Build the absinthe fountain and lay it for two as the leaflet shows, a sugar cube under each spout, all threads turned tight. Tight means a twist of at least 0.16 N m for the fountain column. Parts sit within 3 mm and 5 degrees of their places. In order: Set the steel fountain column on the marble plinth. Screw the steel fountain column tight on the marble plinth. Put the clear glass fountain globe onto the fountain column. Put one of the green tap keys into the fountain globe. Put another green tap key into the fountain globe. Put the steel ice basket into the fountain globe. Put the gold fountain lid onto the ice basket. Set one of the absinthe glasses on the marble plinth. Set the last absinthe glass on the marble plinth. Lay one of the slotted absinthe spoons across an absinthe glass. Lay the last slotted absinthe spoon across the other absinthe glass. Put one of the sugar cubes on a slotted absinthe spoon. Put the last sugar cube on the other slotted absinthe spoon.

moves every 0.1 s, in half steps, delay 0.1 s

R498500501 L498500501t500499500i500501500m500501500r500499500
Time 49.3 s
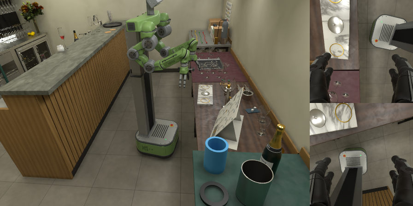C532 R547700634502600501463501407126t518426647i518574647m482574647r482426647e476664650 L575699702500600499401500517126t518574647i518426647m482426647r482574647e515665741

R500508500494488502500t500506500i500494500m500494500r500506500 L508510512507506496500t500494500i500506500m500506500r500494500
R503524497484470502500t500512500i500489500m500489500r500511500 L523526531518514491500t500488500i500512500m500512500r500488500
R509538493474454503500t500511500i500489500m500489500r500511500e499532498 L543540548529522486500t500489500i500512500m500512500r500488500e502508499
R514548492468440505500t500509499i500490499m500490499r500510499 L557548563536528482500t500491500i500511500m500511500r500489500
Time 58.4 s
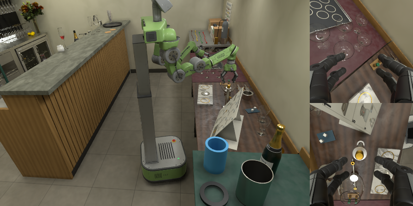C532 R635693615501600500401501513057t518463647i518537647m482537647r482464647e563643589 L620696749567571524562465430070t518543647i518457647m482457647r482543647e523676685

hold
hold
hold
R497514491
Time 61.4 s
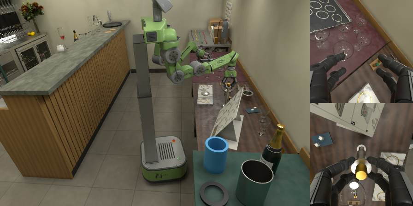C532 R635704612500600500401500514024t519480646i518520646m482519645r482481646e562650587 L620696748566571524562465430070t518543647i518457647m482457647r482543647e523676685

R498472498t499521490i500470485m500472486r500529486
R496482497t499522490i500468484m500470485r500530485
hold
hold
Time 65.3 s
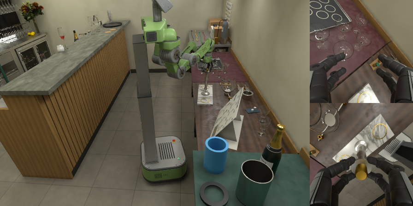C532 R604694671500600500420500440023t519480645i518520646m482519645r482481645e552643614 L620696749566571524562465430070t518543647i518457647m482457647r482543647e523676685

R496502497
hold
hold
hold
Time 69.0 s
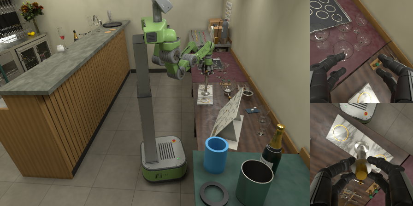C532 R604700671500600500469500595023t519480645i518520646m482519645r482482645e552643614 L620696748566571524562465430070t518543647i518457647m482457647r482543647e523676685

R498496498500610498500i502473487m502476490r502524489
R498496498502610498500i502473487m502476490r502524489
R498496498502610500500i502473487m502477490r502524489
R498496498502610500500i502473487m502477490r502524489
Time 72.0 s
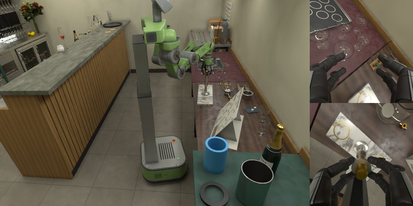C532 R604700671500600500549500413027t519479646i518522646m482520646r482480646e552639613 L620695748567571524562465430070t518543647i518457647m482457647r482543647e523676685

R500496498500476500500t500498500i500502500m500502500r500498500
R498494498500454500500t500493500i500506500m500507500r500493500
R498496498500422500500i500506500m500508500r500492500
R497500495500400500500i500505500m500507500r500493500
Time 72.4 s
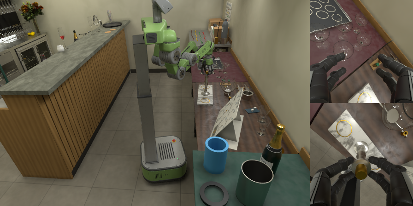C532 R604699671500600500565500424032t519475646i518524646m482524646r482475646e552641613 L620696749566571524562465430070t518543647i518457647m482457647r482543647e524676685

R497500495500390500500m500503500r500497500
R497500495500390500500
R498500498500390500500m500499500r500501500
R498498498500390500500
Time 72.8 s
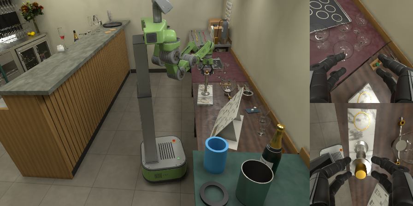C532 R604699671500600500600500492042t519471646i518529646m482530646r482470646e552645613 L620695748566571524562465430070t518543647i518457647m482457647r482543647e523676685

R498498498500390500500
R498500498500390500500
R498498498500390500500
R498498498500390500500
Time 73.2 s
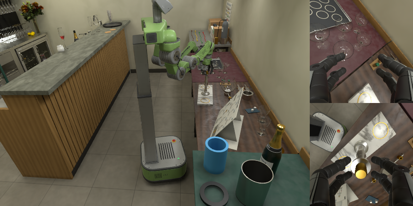C532 R604699671500600500574500567042t519471646i518529646m482529646r482470646e553648614 L620696749566571524562465430070t518543647i518457647m482457647r482543647e523676685

R496498497500390500500
R498498498500390500500
R498498498500390500500
R498500498500392500500
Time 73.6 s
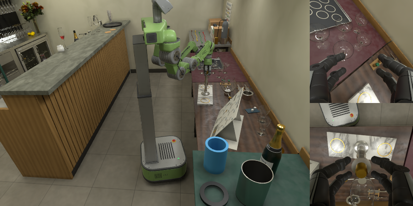C532 R604699671500600500502500600042t519471646i518529646m482529646r482470646e553652614 L620696748566571524562465430070t518543647i518457647m482457647r482543647e523676685

R496500497500390500500
R498498498500390498500
R498498500500390498500
R498498498500390500500
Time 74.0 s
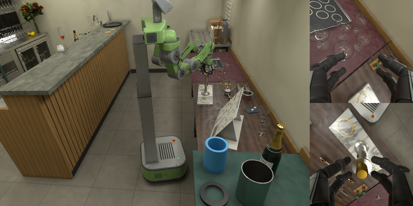C532 R604699671500600500429500570042t519471646i518529646m482529646r482470646e554655615 L620696749566571524562465430070t518543647i518457647m482457647r482543647e523676685

R496498497500390500500
R498498498500392500500
R496498497500390500500
R496498497500390498500
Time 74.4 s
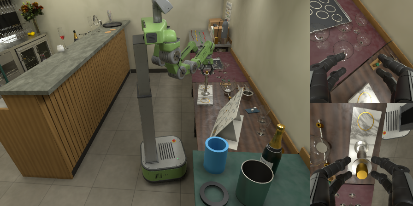C532 R604699671500600500400500496042t519471646i518529646m482529646r482470646e554658616 L620696748566571524562465430070t518543647i518457647m482457647r482543647e523676685

R496500497500392498500e502504502
R498498498500390500500
R498498498500390500500e501500504
R498498498500412500500
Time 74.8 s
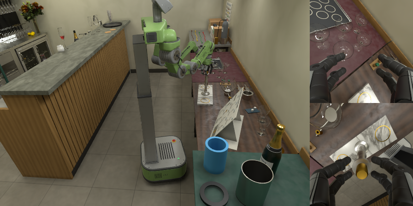C532 R604699671500600500435500424042t519471646i518529646m482529646r482470646e555659616 L620695749567571524562465430070t518543647i518457647m482457647r482543647e523675685

R496498497500454500500
hold
hold
R498498498t499504500i500496500m500496500r500505500
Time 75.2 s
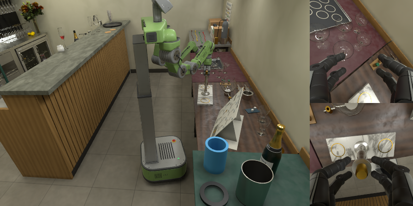C532 R604699671500600500470500404042t519471646i518529646m482529646r482470646e555660616 L620696749566571524562465430070t518543647i518457647m482457647r482543647e523675685

hold
Ri500496500m500496500
Rt500504500i500496500m500496500r500505500
Ri500496500m500496500
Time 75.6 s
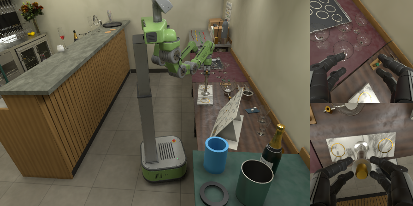C532 R604699671500600500470500405035t518475646i518526646m482526646r482475646e555660616 L620696748566571524562465430070t518543647i518457647m482457647r482543647e523675685

Rt500504500i500496500m500496500r500504500
Rt500504500i500496500m500499500r500505500
Ri500501500m500501500r500499500
Rt500501500i500496499m500496499r500504499
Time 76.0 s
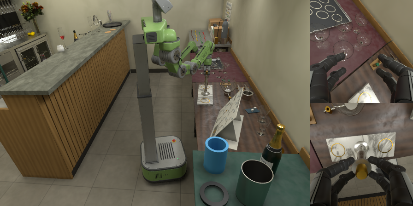C532 R604699671500600500470500405027t518479646i518522647m482524646r482478647e555660616 L620696748566571524562465430070t518543647i518457647m482457647r482543647e523675685

Rt500509497i500485495m500484495r500515495
Rt500513495i500478492m500477492r500522492
Rr500521492
R498498498500520498500t500512495r500521491
R498498498500562498500t500513495i500480492r500522491
R498498498500594500500m500479492
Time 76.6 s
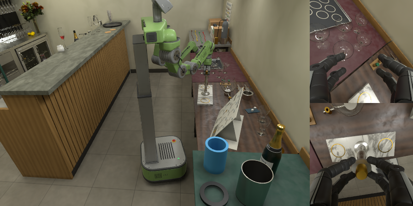C532 R604699671500600500465500406022t518481646i518520646m482521646r482480646e555660616 L620696748566571524562465430070t518543647i518457647m482457647r482543647e523675685

R498498498502606500500t500514494i500478491m500477491r500524490
R498498498500608500500t500516493i500475489m500474489r500526488
R498496498500608500500t500517493i500473488m500472488r500528487
R498496500500608500500
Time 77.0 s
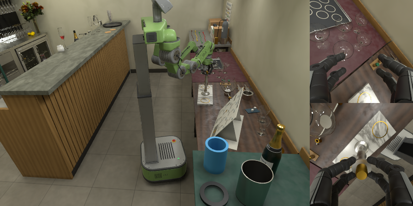C532 R604700671500600500411500455022t519482645i518520646m482521646r482480646e554656615 L620695748566571524562465430070t518543647i518457647m482457647r482543647e523675685

R498496500500608500500m500473488
R498496498500608498500
R500496498500608498500
R500496498500606500500
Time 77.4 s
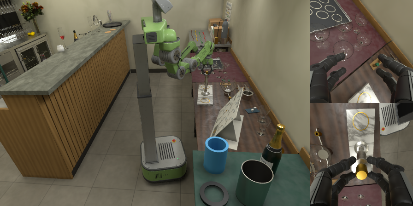C532 R604700671500600500406500533021t519482645i518520646m482520646r482480646e553652614 L620695748566571524562465430070t518543647i518457647m482457647r482543647e523675685

R500496498502608500500
R500496498500608498500e500486500
R500496498500608500500
R500496498500608500500
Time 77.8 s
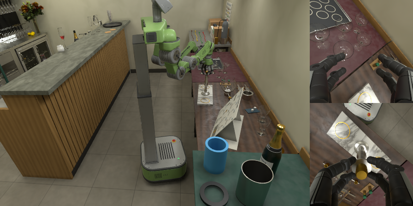C532 R604700671500600500457500590021t519482645i518520646m482520646r482480646e553648614 L620695748567571524562465430070t518543647i518457647m482457647r482543647e523675685

R500496498500608500500
R500496498500608498500e500490500
R500496498502606498500e500498500
R501496496502608500500e502502500
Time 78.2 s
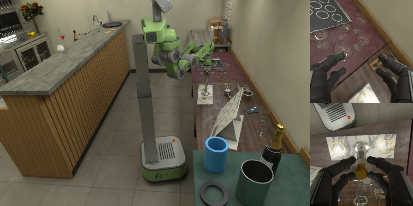C532 R604700671500600500535500594021t519482645i518519646m482520646r482480646e552645614 L620696749566571524562465430070t518543647i518457647m482457647r482543647e523675685

R501496496500608500500
R500496498500608500500e502502502 Le502500502
R500496498500608500500e502504502
R499496496500608500500e502502502
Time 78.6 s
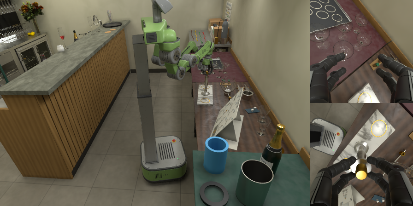C532 R604700671500600500592500540021t519482645i518519646m482520646r482480646e552645614 L620696749566571524562465430070t518543647i518457647m482457647r482543647e523675685

R498496498500608500500e502496500
R498496498500608498500e500500500 Le504506503
R498496498500608498500t499517493i501474488m501474489r501528487
R498496498500608500500i501474488m501474489r501528487
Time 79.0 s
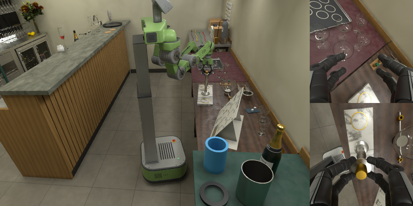C532 R604700671500600500592500462021t519482645i518519646m482520646r482480646e552645614 L620696749566571524562465430070t518543647i518457647m482457647r482543647e523675685

R498496498500608500500i501474488m501474489r501528488
R498496498500588500500i501474488m501474488r501528487
R498496498500546498500i501474488m501474488r501528487
Ri501474488m501474488r501528487
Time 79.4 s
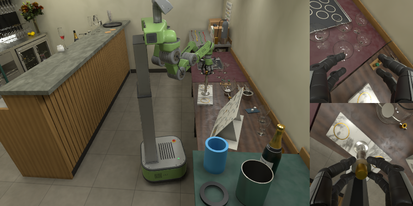C532 R604700671500600500542500409021t519482645i518519646m482520646r482480646e552640613 L620696749566571524562465430070t518543647i518457647m482457647r482543647e523676685

Ri501474488m501474488r501528487
Ri502474488m502474489r502528488
Ri502474488m502474489r502528488
Rt499514494i501478491m501479491r501523490
R498496498500498500500t500505498i501491497m501492497r501509497
R498496498500494500500t500499500i500501500m500501500r500499500
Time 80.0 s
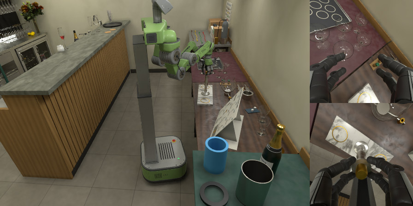C532 R604700671500600500537500407021t519482645i518519646m482520646r482480646e552640613 L620696748566571524562465430070t518543647i518457647m482457647r482543647e523676685

R498498498500492500500t500499500i500501500m500501500e504512501 Le502498502
R498498498502486500500t500498500i500501500m500501500r500499500e504514501
R498498498502454500500t500498500i500501500m500502500r500499500
R499498496500418500500t500495500i500505500m500505500r500495500
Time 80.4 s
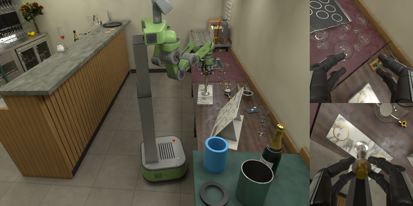C532 R604700671500600500547500412027t519479646i518522646m482522646r482477646e552642613 L620696748566571524562465430070t518543647i518457647m482457647r482543647e523676685

R498500498498398500500t499492500i500507500m500507500r500493500
R498500498500392500500t499494501
R496500497500392500500t499496501
R497500495500394500500r500499500
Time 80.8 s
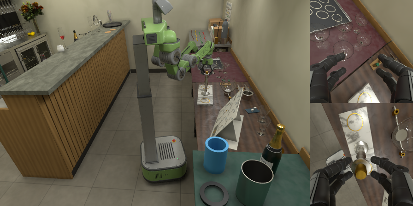C532 R604699671500600500594500467040t519472646i518528646m482529646r482471646e552645614 L620696749566571524562465430070t518543647i518457647m482457647r482543647e523676685

R496498497500394500500
R498498498500392500500
R498498498500392500500
R500498498500394500500
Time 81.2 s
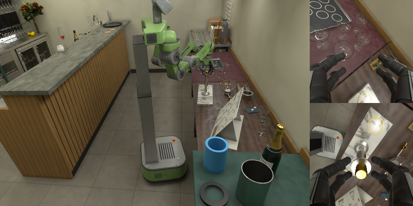C532 R604700671500600500590500544042t518471647i518529646m482530646r482470646e553648614 L620695748566571524562465430070t518543647i518457647m482457647r482543647e523676685

R498498498500394500500
R498500498500392500500
R498500498500392500500
R498498498500394500500
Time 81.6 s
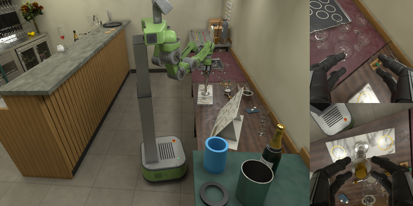C532 R604700671500600500531500595042t518471647i518529646m482530646r482470646e553652614 L620696749566571524562465430070t518543647i518457647m482457647r482543647e523676685

R498498498500394500500
R496498497500392500500
R498498498500394498500
R498498498500394500500
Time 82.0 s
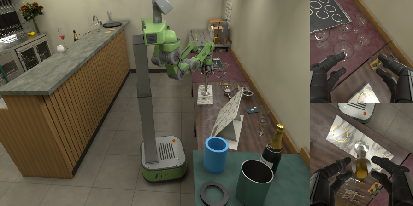C532 R604700671500600500454500589042t518471647i518529646m482530646r482470646e554655615 L620696749566571524562465430070t518543647i518457647m482457647r482543647e523676685

R498498498500394500500
R496498497500392500500
R496498497500392500500
R498498498500394500500
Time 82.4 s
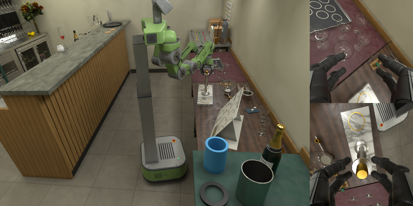C532 R604700671500600500404500529042t518471647i518529646m482530646r482470646e554658615 L620696748566571524562465430070t518543647i518457647m482457647r482543647e523676685

R498500498500394500500
R496500497500394498500e502502500
R496498497500392498500
R496498497500392500500
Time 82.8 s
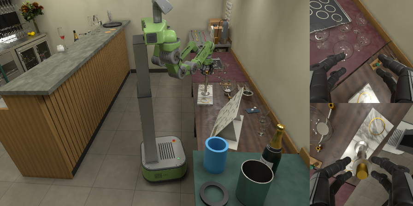C532 R604700671500600500412500452042t518471647i518529646m482530646r482470646e555660616 L620695749566571524562465430070t518543647i518457647m482457647r482543647e523675685

R496500497500394500500
R498496498500398500500
R498498498500432500500
hold
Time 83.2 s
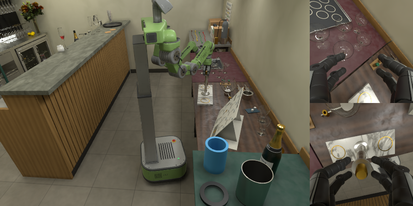C532 R604700671500600500468500405042t518471647i518529646m482530646r482470646e555662616 L620696748566571524562465430070t518543647i518457647m482457647r482543647e523675685

hold
Rt500502500i500498500m500499500r500502500
Rt500505500i500496500m500496500r500505500
Rt500505500i500496500
Rt500505500i500496500m500496500r500505500
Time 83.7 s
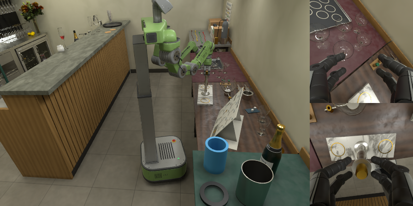C532 R604700671500600500473500404038t518473647i518528646m482529646r482472646e555662617 L620695748566571524562465430070t518543647i518457647m482457647r482543647e523675685

Rt500505500i500496500m500496500r500505500
Rt500505500i500496500m500496500r500505500
Rt500505500i500496500m500496500r500505500
Rt500501500i500496500m500496500r500501500
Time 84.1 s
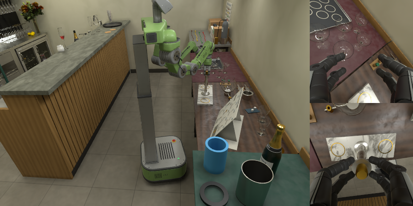C532 R604700671500600500472500404028t518479647i518523646m482524646r482478646e555662617 L620696749566571524562465430070t518543647i518457647m482457647r482543647e523675685

Rt500507497i500491497m500492497r500509497
Rt500514494i500481493m500481493r500520492
R498498498500504500500t500522490i500472487m500472487r500530486
R498498498500540500500t500520491m500473489r500528487
R498496498500580498500m500473489r500527488
